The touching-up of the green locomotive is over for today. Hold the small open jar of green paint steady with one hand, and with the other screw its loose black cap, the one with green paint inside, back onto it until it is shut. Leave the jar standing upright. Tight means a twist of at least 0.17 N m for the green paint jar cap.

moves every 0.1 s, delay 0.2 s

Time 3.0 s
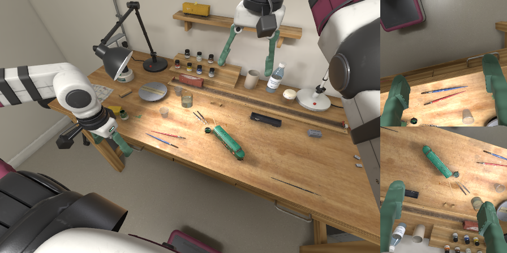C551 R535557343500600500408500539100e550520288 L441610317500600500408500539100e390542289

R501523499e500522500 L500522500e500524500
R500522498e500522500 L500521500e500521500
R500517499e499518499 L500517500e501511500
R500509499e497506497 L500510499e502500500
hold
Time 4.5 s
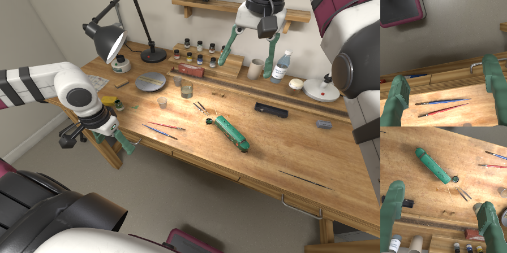C551 R534559344492600499410493544100e553524289 L444610319504600501405503531100e390550290

R500518506497510516500 L520507516500484493500
R501518504497510515500 L522507516499484492500
R501517503497510515500 L526507516499484492500
R501516501497510515500 L529506516498485493500
R502515500496510515500 L531506517497485493500
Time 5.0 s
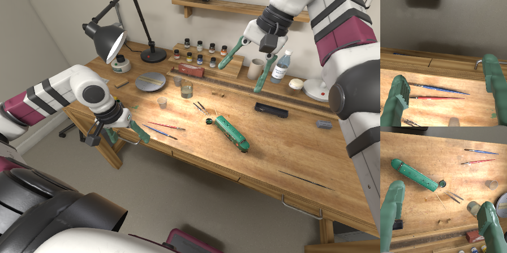C551 R534568346467594498423474558100e560534291 L453614327515599503401515505100e395569293

R504515500495510515500 L534505519497484493500
R504514498495510515500 L537504519496484493500
R505513496495510515500 L540502520495485493500
R506513495494510515500 L542501521495485494460
R506513494493509515500 L543501523494484495460
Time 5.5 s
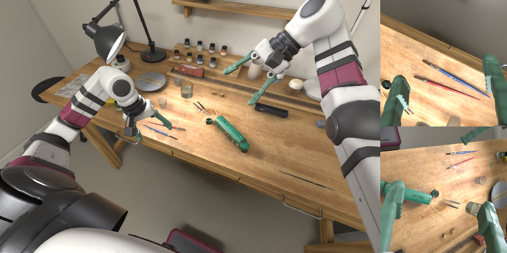C551 R536576346442581500445461574100e569550290 L472617337528596502407527474100e412589302

R507512493493509514500 L542501525493484496460
R508512492493509514500 L539501527493484497500
R508512490493509514500 L536501529494484499460
R508511489492509514500 L532501530494484500460
R509510488492509514500 L528502530493484501467
